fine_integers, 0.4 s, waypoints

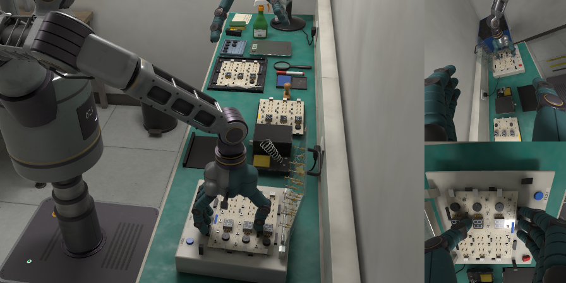R 741 -373 906, 1 1 -100, -100 3 -1, 127, tips 0 -79 232, 37 77 234, 0 76 235, -37 76 235. L 733 113 1316, 17 -80 -57, -92 7 -38, 202, tips 0 120 232, 37 -117 234, 0 -117 234, -37 -117 234. Camera 867 -1347 1945, -14 79 -60, 99 16 -3
74051,-37321,90618,-21810,22465,2,12681,0,-7923,23178,3685,7662,23438,0,7587,23454,-3685,7606,23460,73285,11325,131638,15012,-19745,11757,20170,0,11957,23179,3685,-11691,23447,0,-11691,23447,-3685,-11691,23447

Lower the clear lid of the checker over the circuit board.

73231,-37391,93726,-21813,22461,-1,12786,0,-7981,23174,3685,7608,23439,0,7562,23452,-3685,7654,23459,73294,11325,131627,15009,-19744,11775,20170,0,11957,23179,3685,-11692,23447,0,-11692,23446,-3685,-11692,23446
